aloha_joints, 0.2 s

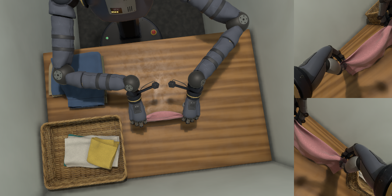R joints 70 15 -76 96 23 -83 71, 611 27 120, 25 2 -97, 97 8 25, 6, tips 16 41 121, 21 62 125, 4 61 124, -13 59 122, -28 61 109. L joints 69 57 -74 106 44 -52 48, 625 232 121, 24 -5 -97, -95 20 -25, 5, tips 16 -41 122, 20 -61 125, 4 -60 125, -13 -55 122, -28 -56 109. Torso joints 642. Base. Camera 617 47 1169, -9 1 -100, 13 99 0
[1.212, 0.991, -1.289, 1.846, 0.762, -0.909, 0.829, 0.05, 0.016, -0.041, 0.122, 0.020, -0.061, 0.125, 0.004, -0.060, 0.125, -0.013, -0.055, 0.122, -0.028, -0.056, 0.109, 1.223, 0.268, -1.330, 1.679, 0.401, -1.449, 1.241, 0.06, 0.016, 0.041, 0.121, 0.021, 0.062, 0.125, 0.004, 0.061, 0.124, -0.013, 0.059, 0.122, -0.028, 0.061, 0.109, 0.642, 0.000, 0.000, 0.000]

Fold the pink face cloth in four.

[1.228, 0.959, -1.272, 1.791, 0.752, -0.881, 0.809, 0.00, 0.016, -0.050, 0.119, 0.020, -0.052, 0.122, 0.004, -0.056, 0.124, -0.013, -0.054, 0.122, -0.028, -0.057, 0.109, 1.247, 0.266, -1.321, 1.638, 0.382, -1.402, 1.228, 0.00, 0.017, 0.048, 0.119, 0.021, 0.055, 0.123, 0.004, 0.060, 0.124, -0.013, 0.059, 0.122, -0.028, 0.061, 0.109, 0.642, 0.000, 0.000, 0.000]
